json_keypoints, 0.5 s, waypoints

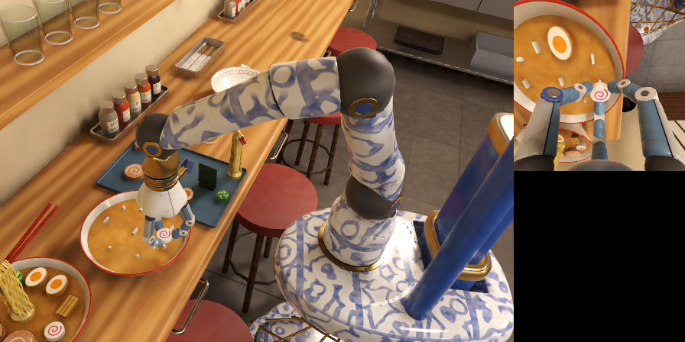R 470 91 995, 0 1 -100, -63 78 0, 27, tips 0 -20 146, 19 11 146, -19 11 146. Base. Camera 324 642 1721, -3 -72 -69, -99 -7 11
{"arm": {"points": [469.8, 89.9, 1114.7, 484.6, 72.4, 994.6, 455.2, 108.8, 994.8], "thumb": [0.0, -20.0, 145.9], "index": [18.9, 11.5, 145.9], "middle": [-19.0, 11.0, 146.3]}, "base": [0.0, 0.0, 0.000]}

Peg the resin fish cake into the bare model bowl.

{"arm": {"points": [470.3, 91.0, 1104.9, 480.6, 79.1, 984.8, 459.9, 103.9, 985.0], "thumb": [0.0, -12.3, 142.5], "index": [8.3, 6.9, 141.1], "middle": [-7.9, 4.7, 141.4]}, "base": [0.1, -0.1, 0.000]}
